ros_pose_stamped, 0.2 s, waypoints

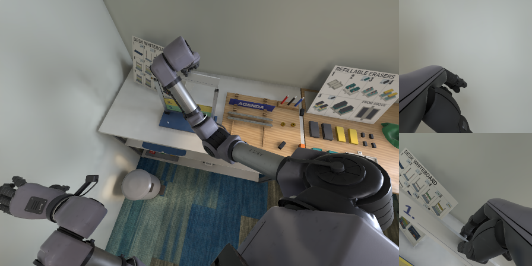R 603 -355 378, 6 -4 -100, 58 -81 7, 0, tips 14 41 124, 21 56 125, 5 55 125, -12 42 56, -28 39 52. L 560 274 397, 65 29 -71, -56 -45 -69, 96, tips 15 12 123, 26 -105 124, 5 -106 125, -16 -106 122, -40 -102 103. Base. Camera 202 -41 869, 29 -28 -92, -70 -71 0
right_pose: {position: {x: 0.6029, y: -0.3548, z: 0.3776}, orientation: {x: 0.952, y: 0.304, z: 0.022, w: 0.028}}
right_gripper: {position: 0.0000}
right_thumb: {thumb_x: 0.0144, thumb_y: 0.0413, thumb_z: 0.1237}
right_index: {index_x: 0.0212, index_y: 0.0555, index_z: 0.1254}
right_middle: {middle_x: 0.0050, middle_y: 0.0547, middle_z: 0.1251}
right_ring: {ring_x: -0.0117, ring_y: 0.0423, ring_z: 0.0559}
right_little: {little_x: -0.0276, little_y: 0.0395, little_z: 0.0517}
left_pose: {position: {x: 0.5600, y: 0.2736, z: 0.3972}, orientation: {x: -0.817, y: 0.431, z: -0.237, w: 0.300}}
left_gripper: {position: 0.0960}
left_thumb: {thumb_x: 0.0150, thumb_y: 0.0120, thumb_z: 0.1231}
left_index: {index_x: 0.0259, index_y: -0.1054, index_z: 0.1244}
left_middle: {middle_x: 0.0050, middle_y: -0.1062, middle_z: 0.1253}
left_ring: {ring_x: -0.0161, ring_y: -0.1063, ring_z: 0.1217}
left_little: {little_x: -0.0397, little_y: -0.1020, little_z: 0.1032}
base: {forward: 0.0000, left: 0.0000, turn_left: 0.000}

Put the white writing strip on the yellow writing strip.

right_pose: {position: {x: 0.6031, y: -0.3382, z: 0.3805}, orientation: {x: 0.953, y: 0.304, z: 0.005, w: 0.016}}
right_thumb: {thumb_x: 0.0206, thumb_y: 0.0776, thumb_z: 0.1024}
right_index: {index_x: 0.0192, index_y: 0.0349, index_z: 0.1159}
right_middle: {middle_x: 0.0050, middle_y: 0.0363, middle_z: 0.1142}
right_ring: {ring_x: -0.0115, ring_y: 0.0419, ring_z: 0.0560}
right_little: {little_x: -0.0273, little_y: 0.0391, little_z: 0.0519}
left_pose: {position: {x: 0.5597, y: 0.2732, z: 0.3970}, orientation: {x: -0.817, y: 0.432, z: -0.237, w: 0.299}}
base: {forward: 0.0001, left: 0.0000, turn_left: 0.000}
